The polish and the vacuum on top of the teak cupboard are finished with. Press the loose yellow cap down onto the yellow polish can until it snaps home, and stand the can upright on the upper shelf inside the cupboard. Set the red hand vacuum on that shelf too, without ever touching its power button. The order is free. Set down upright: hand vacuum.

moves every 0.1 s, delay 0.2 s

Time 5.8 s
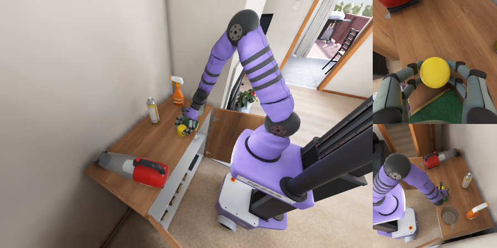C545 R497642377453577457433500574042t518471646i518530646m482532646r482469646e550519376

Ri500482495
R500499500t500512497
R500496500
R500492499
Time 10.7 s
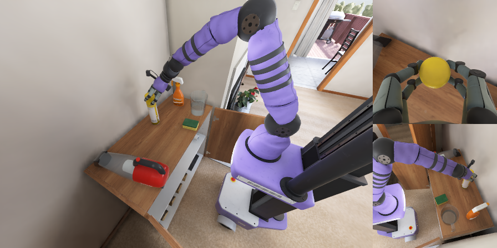C545 R452601401436577500499500600041t519472646i518529646m482531645r482469646e550512359

R500491500
R501494500
R500496501500500500500
hold
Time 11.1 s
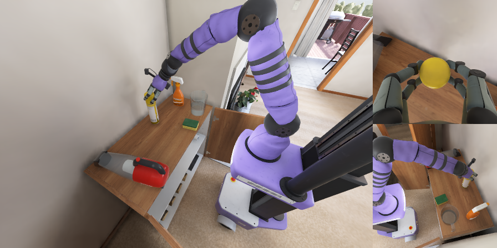C545 R452599401438579500499500600041t519472646i518529646m482531646r482469646e550511357

hold
R501501500
R501504500
R500505500e496502498
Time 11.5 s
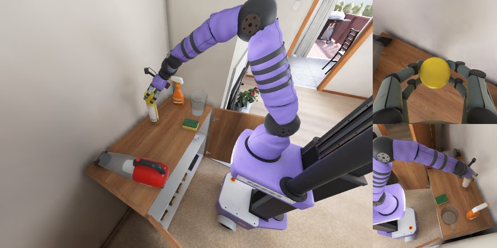C545 R452599401438579500499500600041t519472646i518529646m482531646r482469646e550511357

R500504500
hold
hold
R501500499t500510498i500486497m500485497r500516497
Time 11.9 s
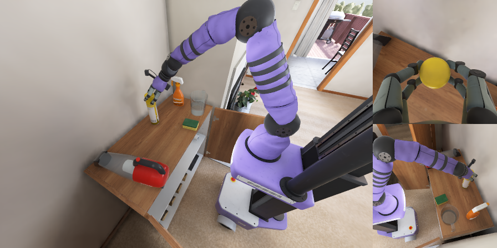C545 R452601401438579500499500600041t519472646i518529646m482531646r482469646e548512357

R501501499t500503499i500495499m500495499r500505499
Rt500499500i500501500m500501500r500499500
R500502500t500499500i500501500m500501500r500499500
R500505500t500499500i500501500m500501500r500498500
R501508500500500502500t500498500i500502500m500502500r500498500
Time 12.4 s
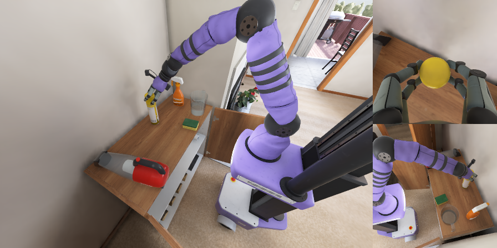C545 R452601401438579500499500600043t519471646i518530646m482532646r482468646e549512357

R501513500500500504500t500493500i500506500m500506500r500494500
R502518501500500506500t499486500i500513500m500511500r500489500
R502523501499500508500t499487500i500515500m500510500
R502525501499500509500t499493500i500509500m500506500r500494500
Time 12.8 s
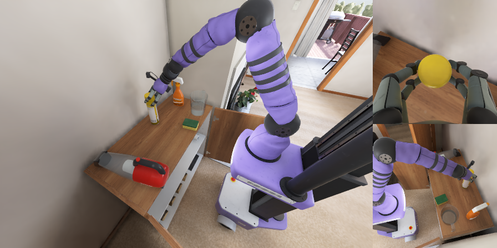C545 R452604401436577500499500600050t519467647i518533646m482535646r482465646e549512359

R503523501500500508500i500503500
R502519500500500507500i500499500
R501513500500500505500
R501508501500500503500
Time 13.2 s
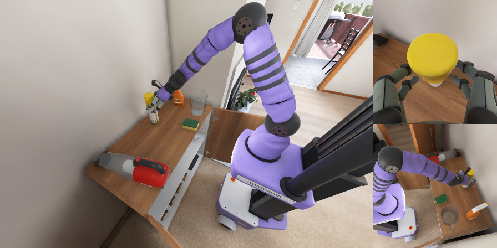C545 R452615401427569499499500600074t518455647i518546646m482544646r482456646e550515370

R501503500500500502500
R500500500
hold
hold
